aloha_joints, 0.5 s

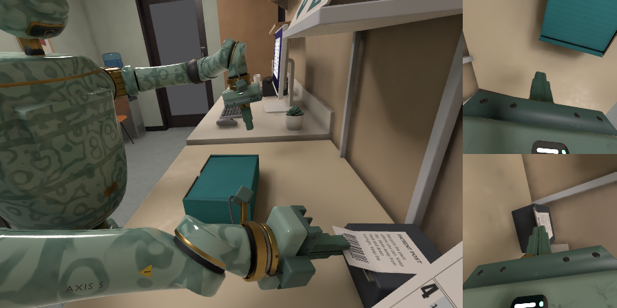R joints 90 44 -103 75 -23 -5 33, 739 -237 88, 85 42 -31, 34 2 94, 0. L joints 99 34 -80 90 120 -116 3, 570 171 146, 17 0 -99, -99 2 -17, 0. Torso joints 298. Base. Camera 650 -503 364, -19 89 -42, 98 17 -9
[1.726, 0.586, -1.397, 1.566, 2.103, -2.020, 0.048, 0.00, 1.572, 0.776, -1.796, 1.303, -0.396, -0.095, 0.580, 0.00, 0.298, 0.000, 0.000, 0.000]

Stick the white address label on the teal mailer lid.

[1.727, 0.587, -1.397, 1.567, 2.103, -2.020, 0.049, 0.00, 1.848, 0.905, -2.066, 1.624, -0.191, -0.258, 0.594, 0.00, 0.298, 0.000, 0.000, -0.001]
